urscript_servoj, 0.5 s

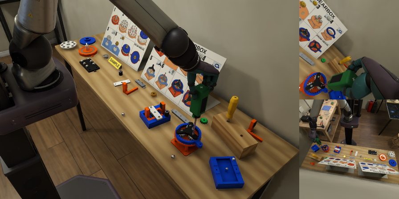R joints 51 29 7 105 55 22 -99, 475 -322 284, 2 -18 -98, 100 3 2, 36, tips 14 19 124, 23 70 125, 5 71 125, -10 43 56, -22 42 51. Torso joints 856. Base. Camera -17 -722 762, 44 62 -64, 82 -58 0
servoj([0.8894, 0.5032, 0.1156, 1.8240, 0.9577, 0.3862, -1.7227])
rq_move(160)
set_thumb([0.014, 0.019, 0.124])
set_index([0.023, 0.070, 0.125])
set_middle([0.005, 0.071, 0.125])
set_ring([-0.010, 0.043, 0.056])
set_little([-0.022, 0.042, 0.051])
set_torso([0.856])
set_base([0.000, 0.000, 0.0000])

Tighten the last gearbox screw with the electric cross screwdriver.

servoj([0.8983, 0.5174, 0.1274, 1.8261, 0.9699, 0.3744, -1.7420])
rq_move(200)
set_thumb([0.017, 0.052, 0.114])
set_index([0.022, 0.055, 0.121])
set_middle([0.005, 0.055, 0.118])
set_ring([-0.010, 0.042, 0.056])
set_little([-0.021, 0.041, 0.052])
